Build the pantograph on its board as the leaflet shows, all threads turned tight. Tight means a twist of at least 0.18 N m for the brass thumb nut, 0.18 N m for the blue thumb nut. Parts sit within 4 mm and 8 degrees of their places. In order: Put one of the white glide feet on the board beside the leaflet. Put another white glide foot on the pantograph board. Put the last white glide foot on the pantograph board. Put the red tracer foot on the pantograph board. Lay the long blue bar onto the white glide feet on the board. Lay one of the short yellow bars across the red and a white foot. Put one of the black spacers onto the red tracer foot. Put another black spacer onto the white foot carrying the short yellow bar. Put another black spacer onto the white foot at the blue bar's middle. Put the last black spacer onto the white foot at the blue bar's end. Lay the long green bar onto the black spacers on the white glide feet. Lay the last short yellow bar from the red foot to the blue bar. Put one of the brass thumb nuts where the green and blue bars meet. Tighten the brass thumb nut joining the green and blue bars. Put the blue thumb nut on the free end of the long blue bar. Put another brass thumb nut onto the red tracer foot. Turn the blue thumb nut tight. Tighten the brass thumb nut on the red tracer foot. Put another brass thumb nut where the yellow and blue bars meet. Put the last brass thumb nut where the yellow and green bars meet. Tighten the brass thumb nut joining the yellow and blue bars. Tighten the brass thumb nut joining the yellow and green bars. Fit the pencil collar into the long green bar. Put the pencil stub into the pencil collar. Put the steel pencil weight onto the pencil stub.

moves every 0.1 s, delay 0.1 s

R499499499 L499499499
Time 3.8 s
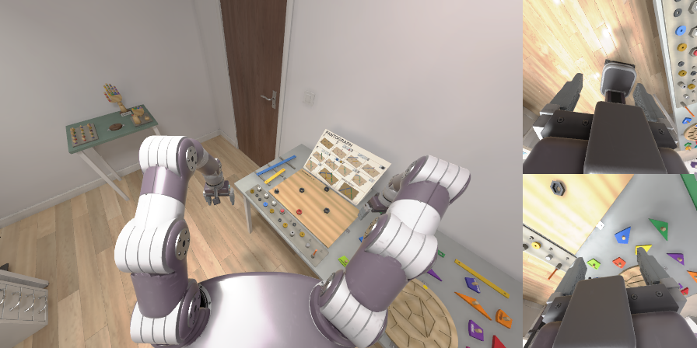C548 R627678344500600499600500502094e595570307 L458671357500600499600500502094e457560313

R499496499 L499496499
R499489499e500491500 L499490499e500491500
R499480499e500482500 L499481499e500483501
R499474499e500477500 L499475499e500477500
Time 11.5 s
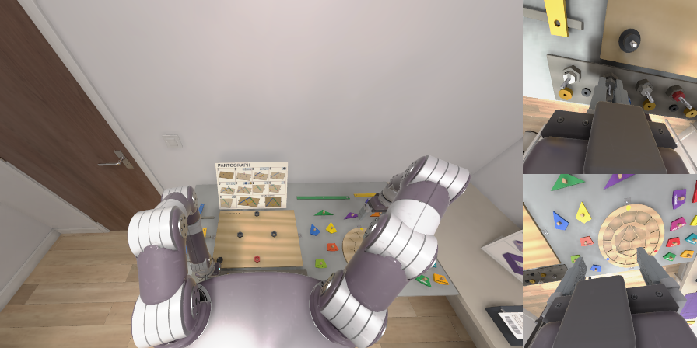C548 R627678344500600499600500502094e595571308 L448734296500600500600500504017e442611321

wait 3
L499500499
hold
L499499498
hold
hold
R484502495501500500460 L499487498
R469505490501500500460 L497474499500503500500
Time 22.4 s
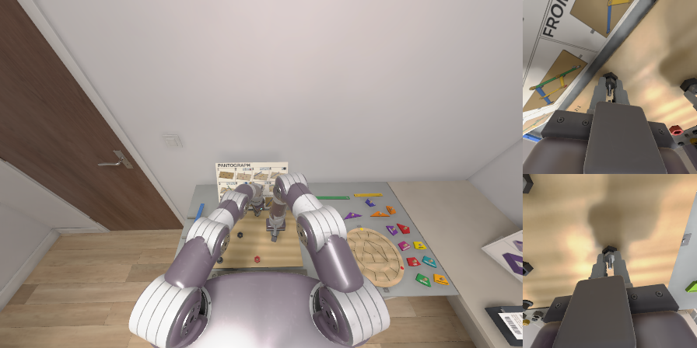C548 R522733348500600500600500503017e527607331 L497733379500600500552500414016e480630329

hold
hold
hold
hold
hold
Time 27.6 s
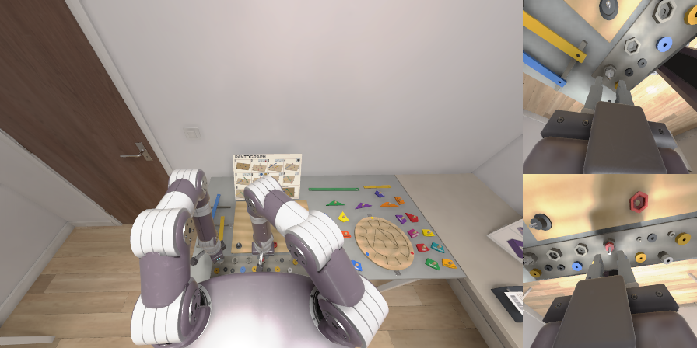C548 R506722315500600500600500503028e506595314 L453722313500600500551500414027e453595324

R502527501500501500500 L501528501
R501525501 L500526501
R501517500 L500516500
R500507499 L501506498
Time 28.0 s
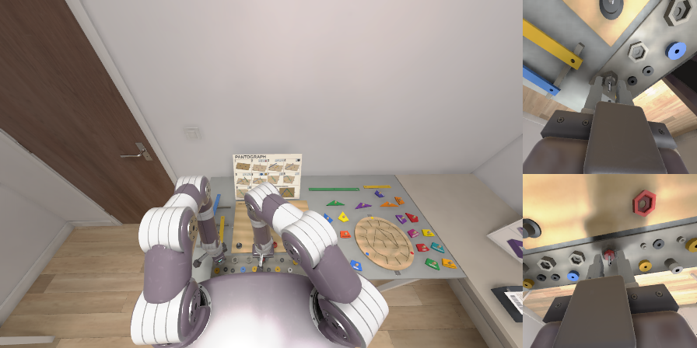C548 R506732315501600500600499502028e505605316 L453732314500600500553500415027e453606326

hold
hold
R501499499
R501500499500500500472 L500500500500500500472
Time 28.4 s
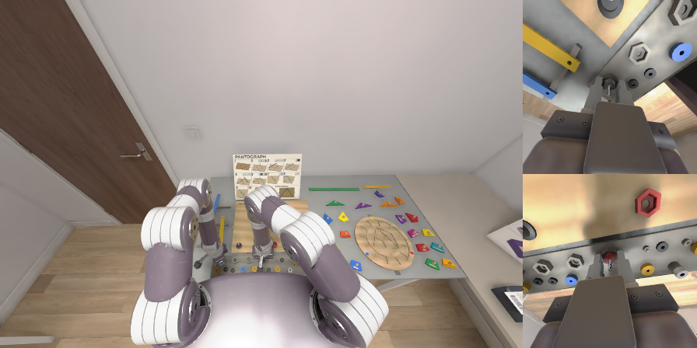C548 R506734315500600500600500502028e505607316 L453734314500600500553500415027e453608326

hold
hold
hold
hold
hold
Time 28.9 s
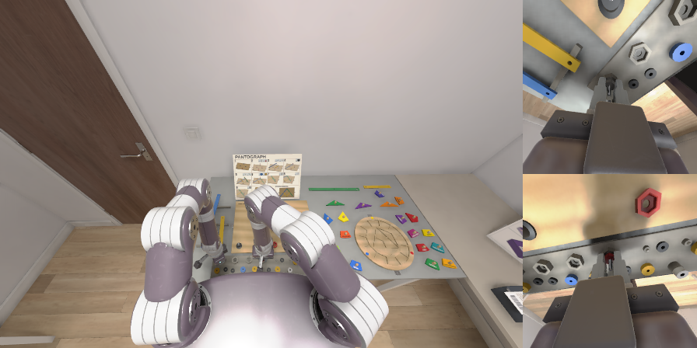C548 R506734315500600500600500502017e505607316 L453734314500600500553500415016e453608326

R501487499 L501487499
R503476502 L503475502
R513478514 L513471514
R525487527 L525475526
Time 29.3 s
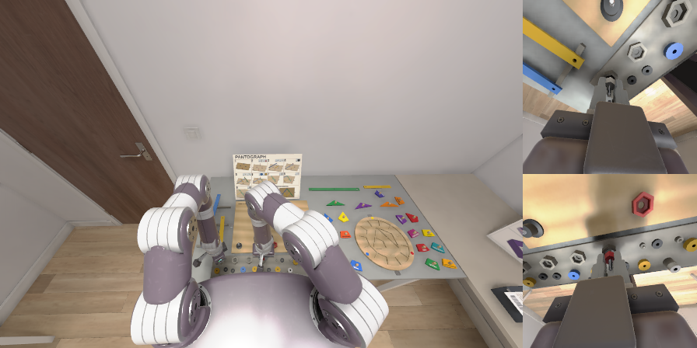C548 R507728316500600500600500502017e506602316 L454728314500600500553500415017e454603325

R532494535 L533479535
R532498536 L533485537
R524502527 L530491535
R514504516 L527496530
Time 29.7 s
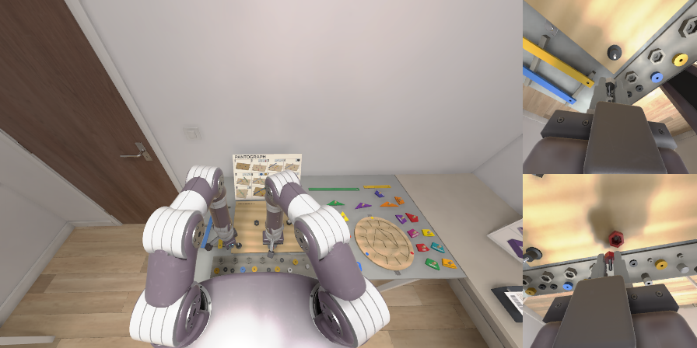C548 R518726330500600499600500502017e519599324 L466720328499600500553500415016e464593325

R507504508 L523498526
R504502504 L518499521
L514499517501501500500
R500499499 L512500513
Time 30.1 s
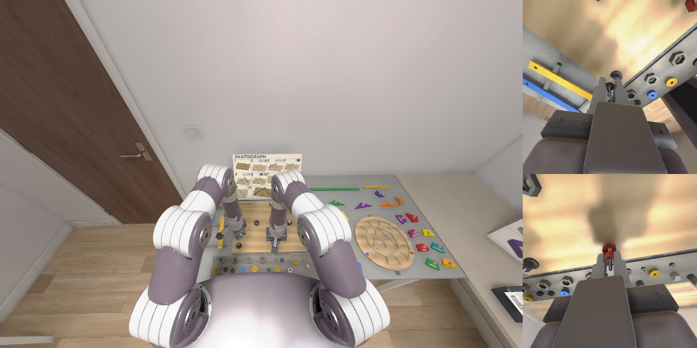C548 R522728334500600500600500502017e524601327 L474720338500600499553500415016e472594326

L512500512
L512500512
L517503519
L525508528
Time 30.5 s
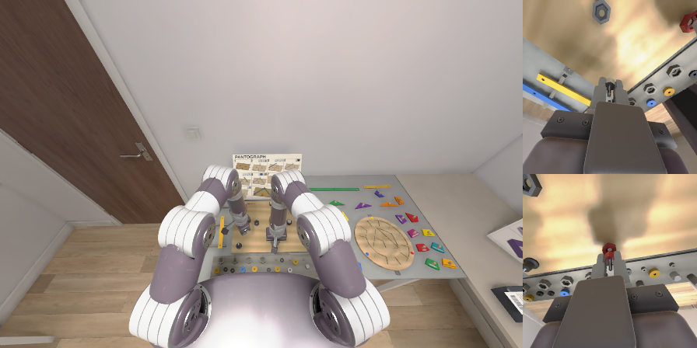C548 R521728334500600500600500502017e524600327 L480721345500600500553500415016e475595327

L531511536
L533510538
L529509533
L521510523e511521508
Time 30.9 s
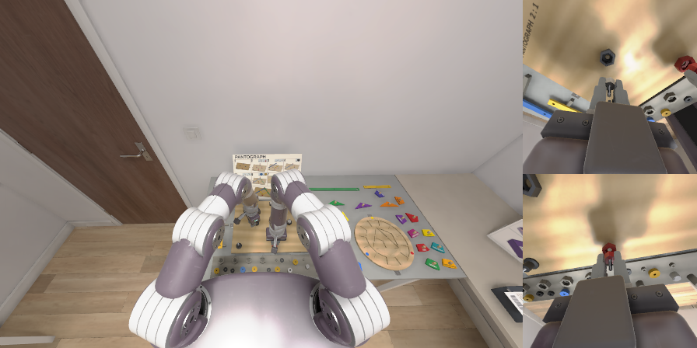C548 R521728333500600500600500502017e523600327 L492725359500600499552500415016e481605328

L512508513e509513509
L505504504501501500500e504506506
Le501501502
hold
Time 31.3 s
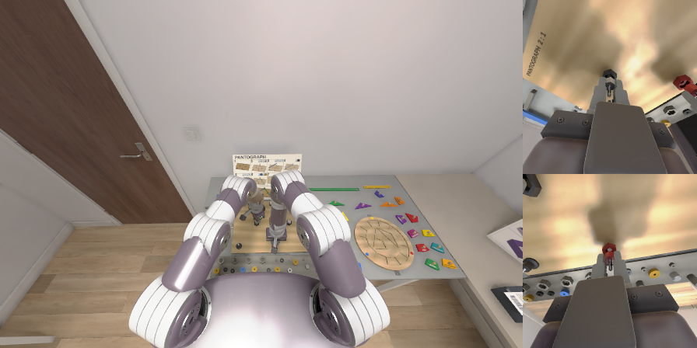C548 R521728333500600500600500502017e523601327 L497729364500600500552500414016e484611330

hold
L499499499
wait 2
L499499500
hold
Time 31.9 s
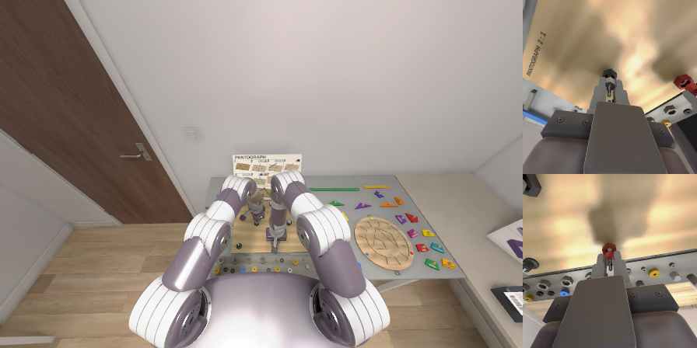C548 R521728333500600500600500502017e524601327 L497729364500600500552500414016e484611330

hold
R500500499
R500503499500499500500 L499502499
R499506499 L499506499
R499511499 L499511499
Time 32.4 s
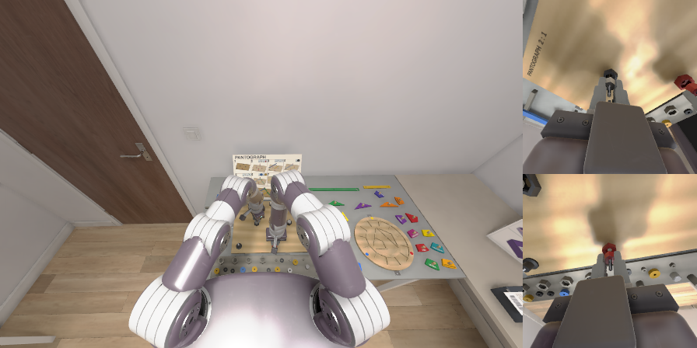C548 R521729333500600500600500503017e523602327 L497729365500600500552500414016e484612331

R500514500 L500513499
R500509500501500500500 L500509499
hold
hold
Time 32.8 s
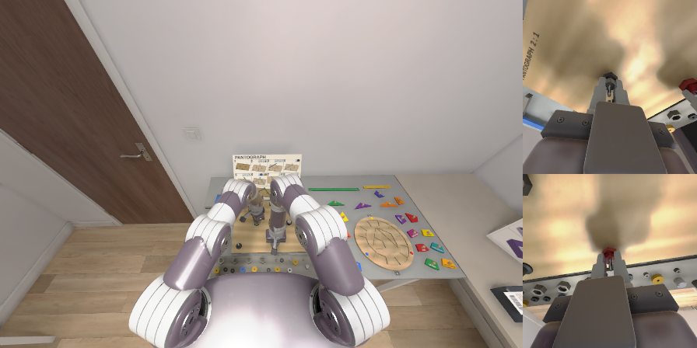C548 R521733334500600500600500503017e523606328 L497733365500600500552500414017e484616331

R500499499
hold
hold
R500500499500500500511 L499499499500500500511
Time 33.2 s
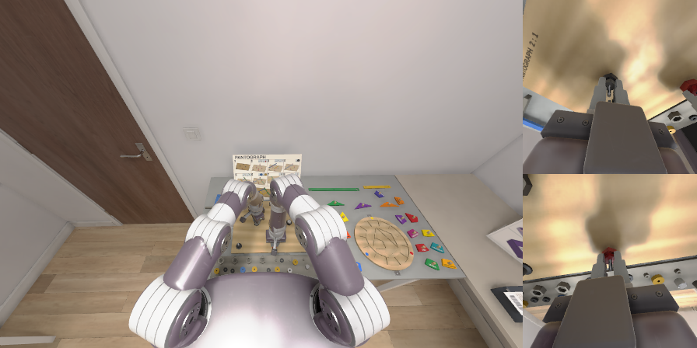C548 R521734333500600500600500503017e523606328 L497734365500600500552500414016e484616331

hold
hold
hold
L500499499
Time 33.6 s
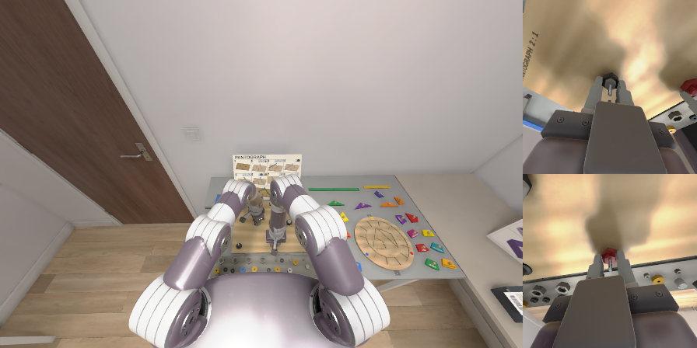C548 R521734333500600500600500503028e523607328 L497734365500600500552500414027e484616331

hold
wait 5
R499478499 L501479498
R501459497 L497461499500498500503
R512457485 L482463501500492500500
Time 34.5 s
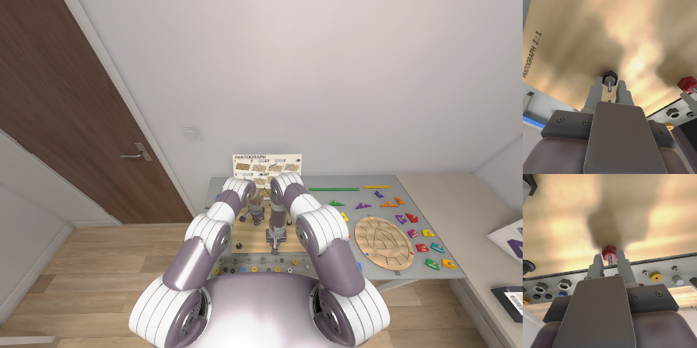C548 R521728333500600500600500503028e523604327 L497729364500600500552500415027e484614330

R524468471 L463481502500485500500
R530474464 L452494504500480500500
R532477462 L449500506500479500500
R533480460 L449503505499480500500
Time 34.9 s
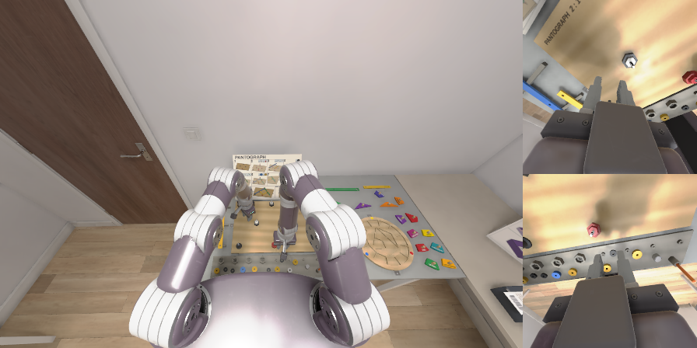C548 R531715323500600501600500503028e529589325 L482722366500600501569500428030e476603333

R533483460 L449504504500480500500
R528488466 L449504504500480501500
R520492474 L449504505500480501500
R511496485 L449506505500479501500
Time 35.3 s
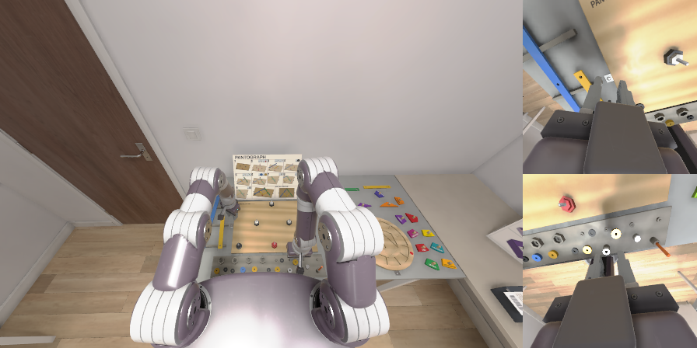C548 R543709309499600501600501503028e540584323 L461724369500600500587500451030e461604335

L449507505500479500500
L449508505500480500500
L451509505501481501500
L460508503501484501500
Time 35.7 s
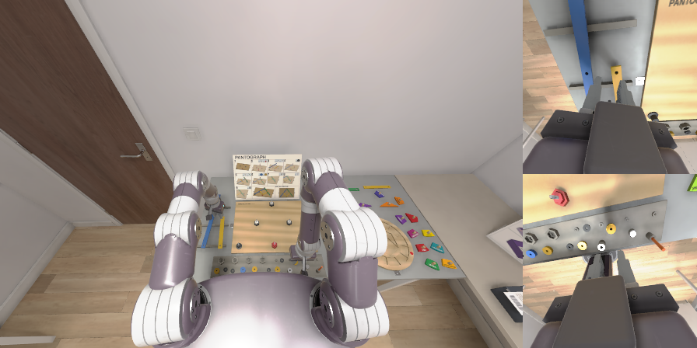C548 R545709306500600500600500503028e543584323 L440727371501600500598499478030e446609335

R501499499 L471506502500488501500
L485502501500494501500
hold
hold
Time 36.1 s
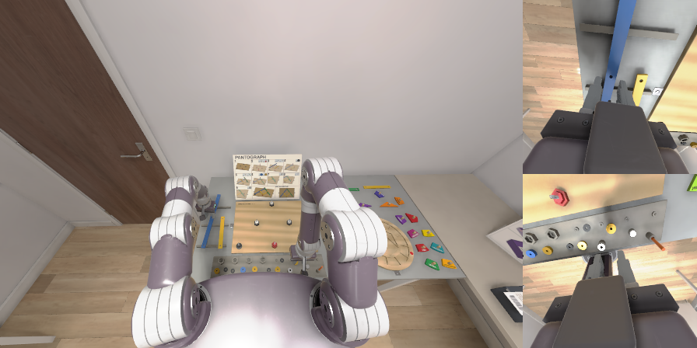C548 R545709306500600500600500503028e543584323 L430730372500600499600500492030e439614334

hold
L500499499
L500501499
L501509500
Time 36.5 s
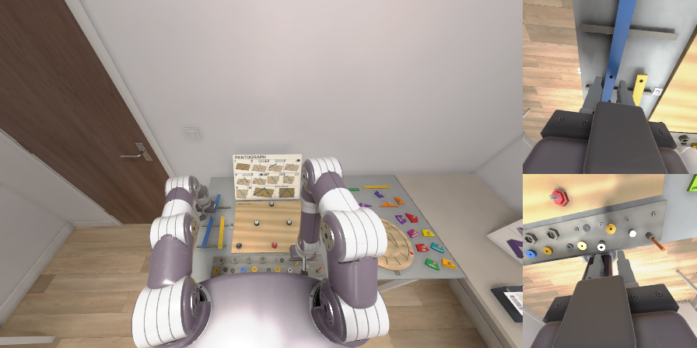C548 R545709306500600500600500503028e543584323 L430730372500600500600500492030e439614334

L503517500
L503517499
L501511499
L500506499
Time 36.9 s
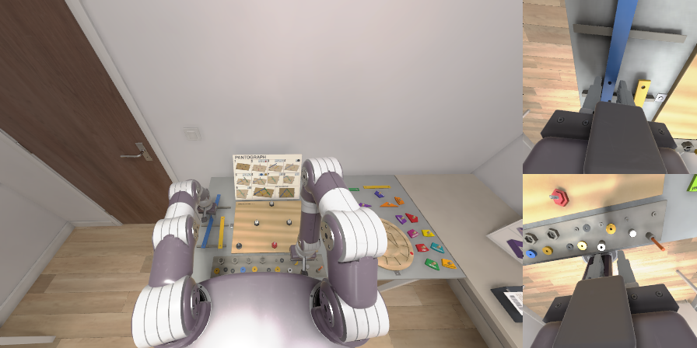C548 R545709306500600500600500503028e543584323 L430736372500600500600500492030e439620333

L500502500
hold
hold
L501499499500500500469
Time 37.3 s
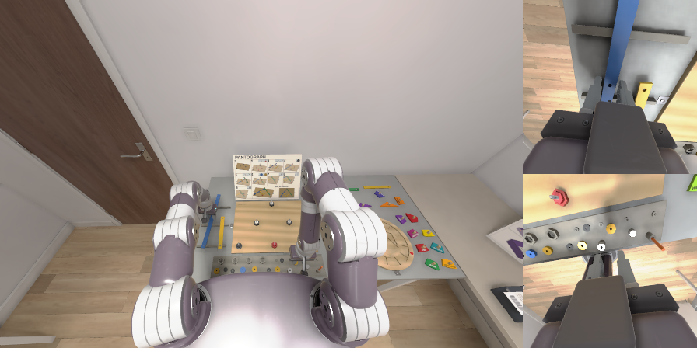C548 R545709306500600500600500503028e543584323 L430737372500600500600500492030e439622333

hold
hold
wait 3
L500486499
L503474498
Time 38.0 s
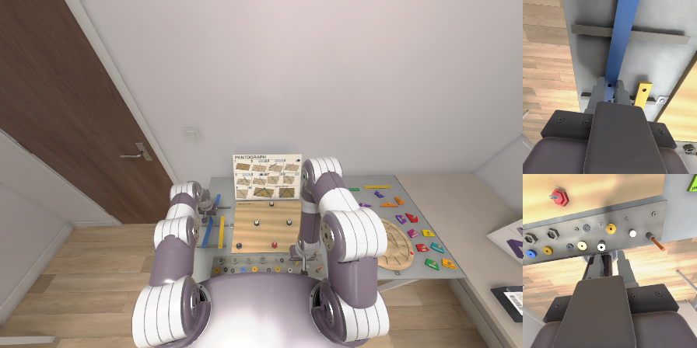C548 R545709306500600500600500503028e543584323 L430737372500600500600500492021e439622333

L519470497500504500500
L536475494500509500500
L546477494500511500500
L549480494500511500500
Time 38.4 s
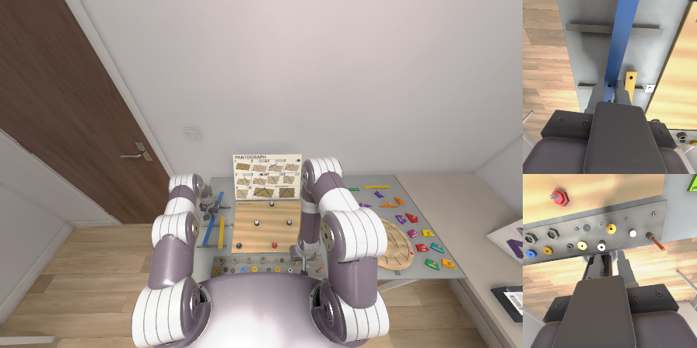C548 R545709306500600500600500503028e543584323 L438727372499600500599501486021e444610334

L550486494500512499500
L551492493499512499500
L552496493499512499500
L552498493500512500500
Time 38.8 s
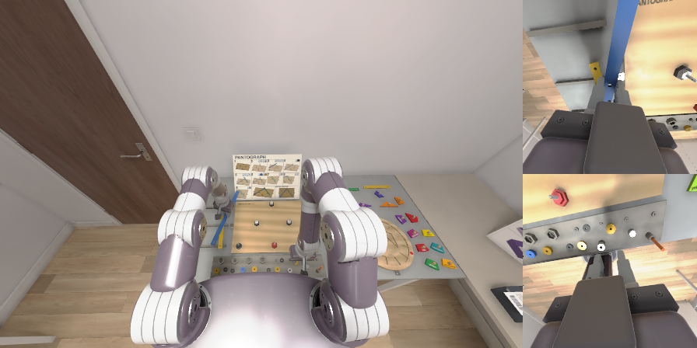C548 R545709306500600500600500503028e543584323 L457721369499600500595501470021e457603335

L552499493500511499500
L553499493500511499500
L552499493500511499500
L550500494500511500500
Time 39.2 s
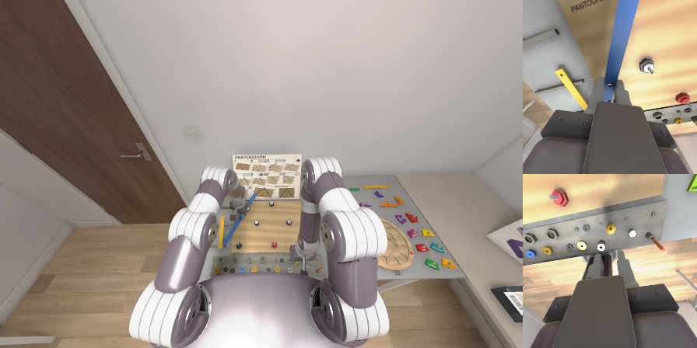C548 R545709306500600500600500503028e542584323 L479721367499600500589500455021e472603333

L540502495500509500500
L528503496500507499500
L514502497500504499500
hold
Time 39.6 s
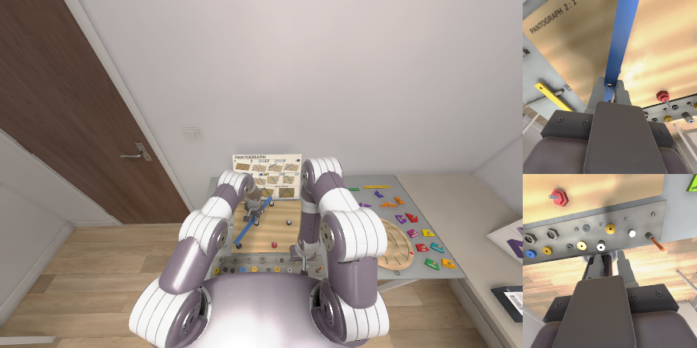C548 R544709306500600500600500503028e542584323 L495722365499600500583501444021e483605330

L500500499
hold
hold
L499505499
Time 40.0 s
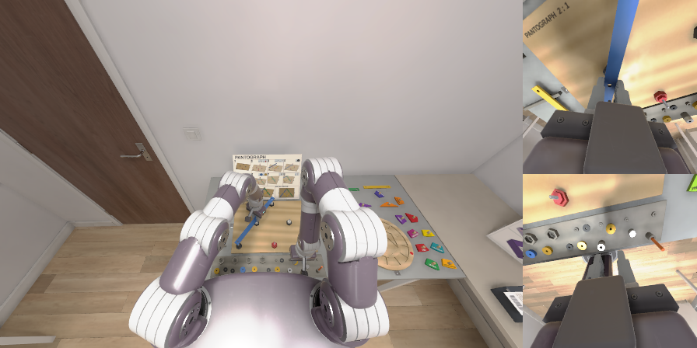C548 R545709306500600500600500503028e543584323 L497723365500600500582500443021e484606330

L499510499
L499511499
L500507500
L500504499
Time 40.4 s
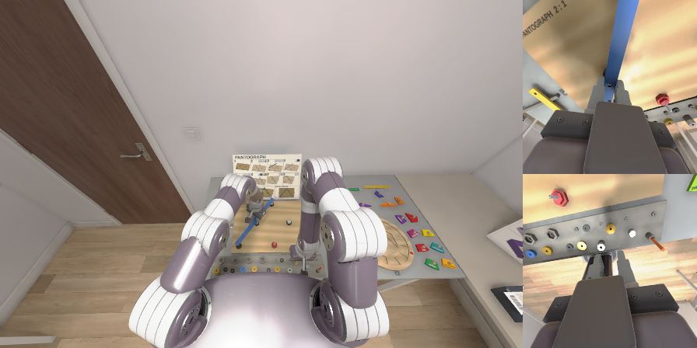C548 R545709306500600500600500503028e542584323 L496726365499600500582500443021e484609330

hold
hold
hold
L499508499
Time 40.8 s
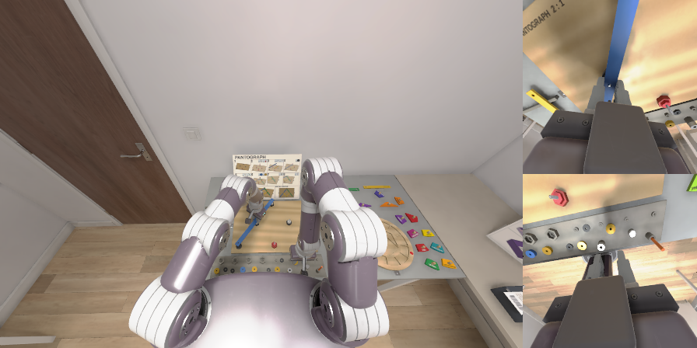C548 R545709306500600500600500503028e542584323 L497727365500600500582500443021e484610330

L499515499
L499514498
L500506499501500500511
hold
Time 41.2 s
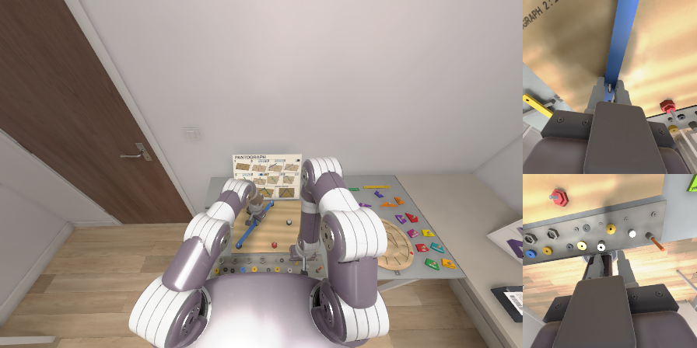C548 R545709306500600500600500503028e542584323 L496732364500600500582500443021e484615330

hold
hold
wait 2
L499482499
L496467498500498499500
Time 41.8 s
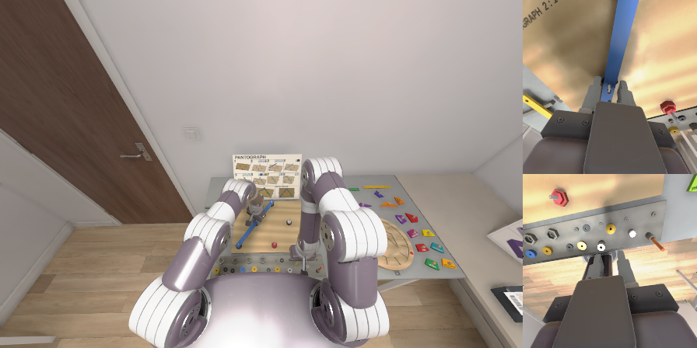C548 R545709306500600500600500503028e542584323 L496732364499600500582501443032e484615330

L480469493500491499500
L461483485500484500500
L449496482499480500500
L446504481499479500500
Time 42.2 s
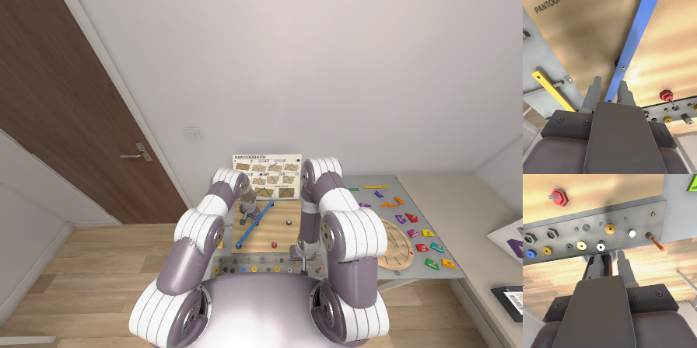C548 R545709306500600500600500503028e542584323 L486722361500600501590500456032e479602331

L445508481499478500500
L445508481500478501500
L445510481500479501500
L448512481500480500500
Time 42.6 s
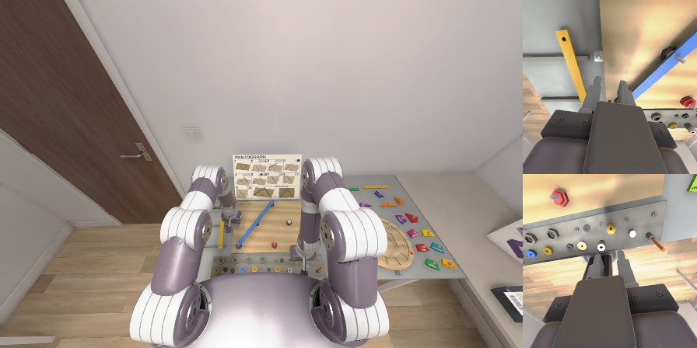C548 R545709306500600500600500503028e543584323 L464725354500600500599500485032e464601333

L457511483500483500500
L469509489500487501500
L484505494500493501500
L494501497
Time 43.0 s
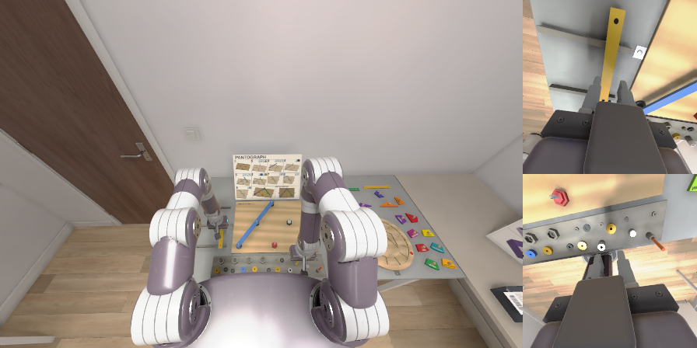C548 R545709306500600500600500503028e543584323 L449730348500600500600500507032e451603333

hold
hold
L500513500
L500525499
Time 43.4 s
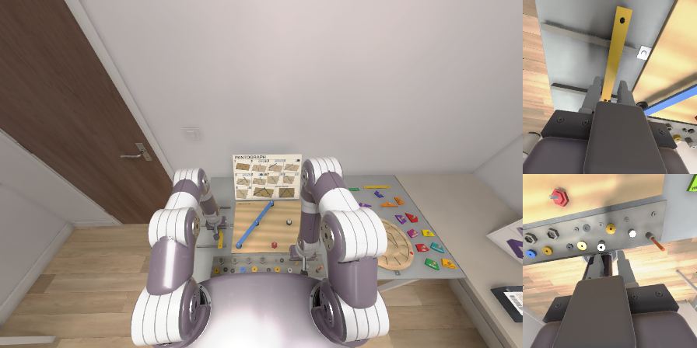C548 R545709306500600500600500503028e543584323 L448730348500600500600500508032e449604333

L500521498
L500508499
hold
L501499499
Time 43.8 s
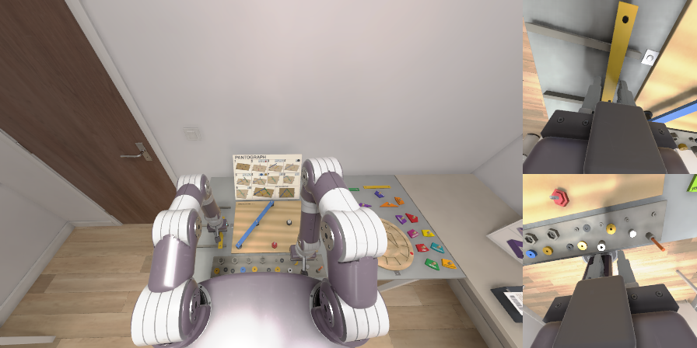C548 R545709306500600500600500503028e543584323 L448737348500600500600500508032e449611333

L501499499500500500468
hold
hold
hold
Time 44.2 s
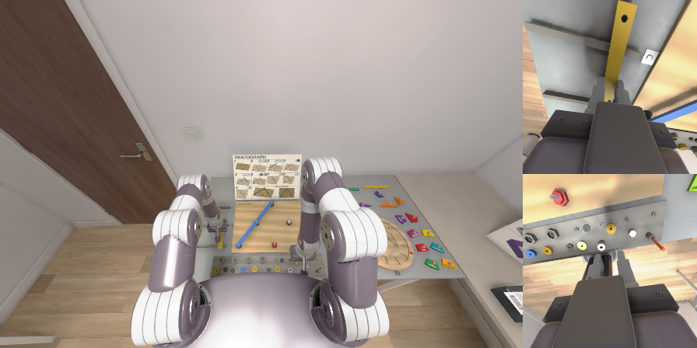C548 R545709306500600500600500503028e543584323 L448737348500600500600500508020e449611333

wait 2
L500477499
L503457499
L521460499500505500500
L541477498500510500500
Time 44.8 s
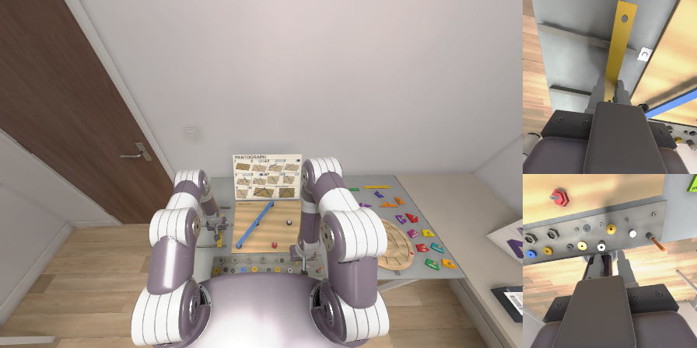C548 R545709306500600500600500503028e543584323 L448729348500600500600500508021e450603332

L553489497500513500500
L555493498500513500500
L555494498499513500500
L555495498500513499500
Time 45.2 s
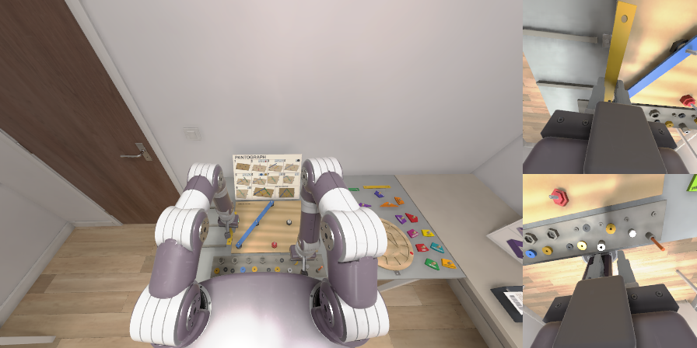C548 R545709306500600500600500503028e542584323 L466722348499600501600501492021e465597331

L555496497500513499500
L555497496500513499500
L556498497500513499500
L556499498500513499500
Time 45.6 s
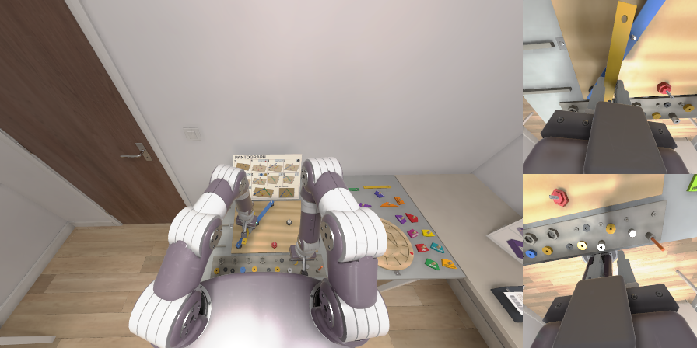C548 R545709306500600500600500503028e542584323 L489721347499600500596501474020e482597328

L555500498500513500500
L555500498500513499500
L554500497500513499500
L552500498500512499500
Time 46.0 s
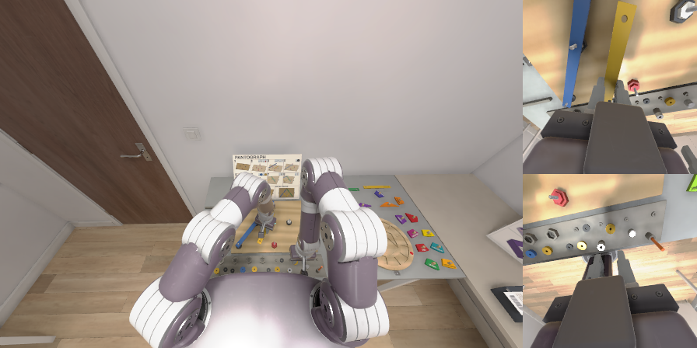C548 R545709306500600500600500503028e542584323 L511721347499600500590501456020e496600322

L543502498500510499500
L531503498500508499500
L515502499
L504501499
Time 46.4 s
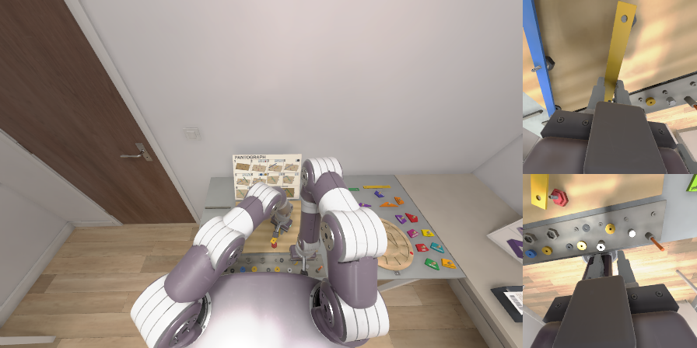C548 R544709306500600500600500503028e542584323 L529722346500600500583500444020e505606317

hold
L499499499
L499499499
L499503499
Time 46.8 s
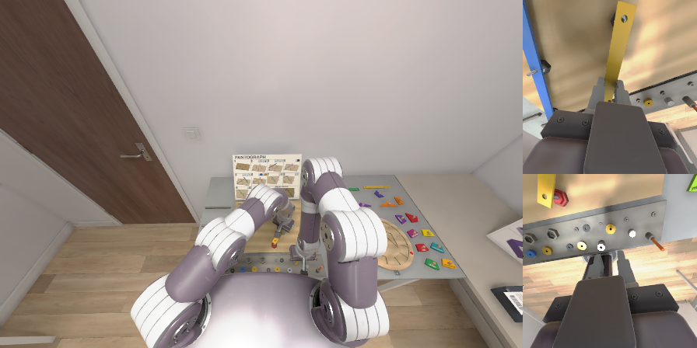C548 R545709306500600500600500503028e542584323 L530723346500600500582500443020e506607317

L499507499
L499510499
L499510499
L499507499
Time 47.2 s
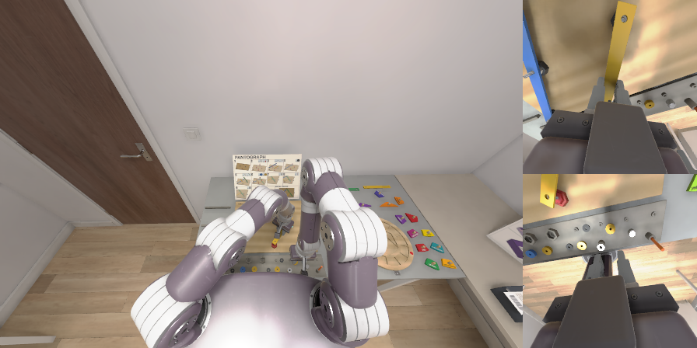C548 R545709306500600500600500503028e542584323 L530725346500600500582500443020e506609317

L499502499
hold
L499499499
L499500499
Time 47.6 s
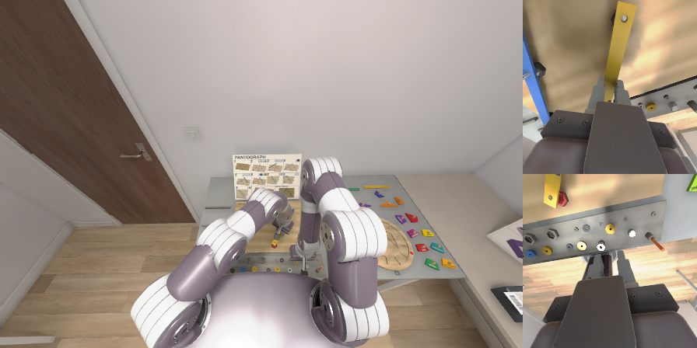C548 R545709306500600500600500503028e542584323 L530728346500600500582500443020e506611317

L499508499
L499515499
L499513499
L499505500501500500511
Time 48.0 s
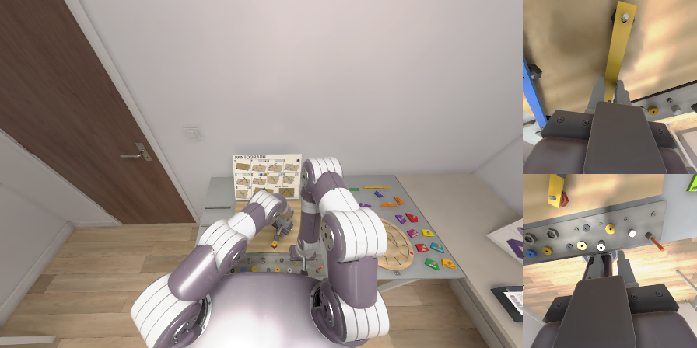C548 R545709306500600500600500503028e542584323 L530732346500600500582500443021e506614317

L498501499
hold
hold
hold
hold
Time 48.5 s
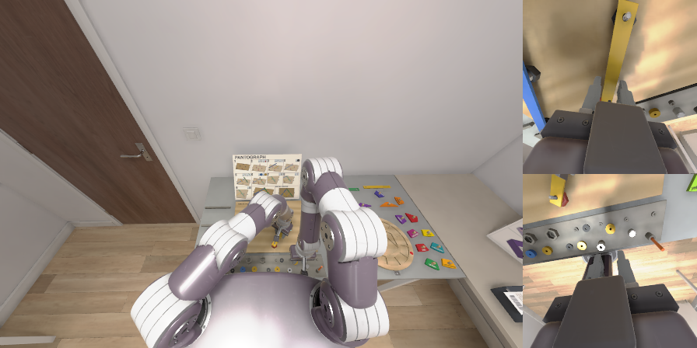C548 R545709306500600500600500503028e542584323 L529733346500600501582501443031e506616317

L500492499
L498484497500501500497
L487474491500504500500
L473470483499507500500
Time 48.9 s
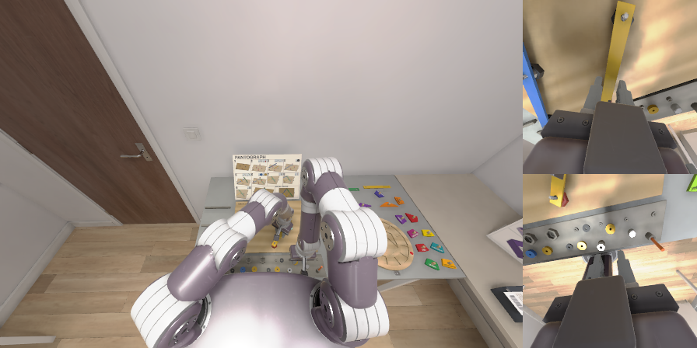C548 R545709306500600500600500503028e542584323 L529728345500600501581501442028e506613317

L461479477499509500500
L454492472500510500500
L452502470500510501500
L452506471500510501500
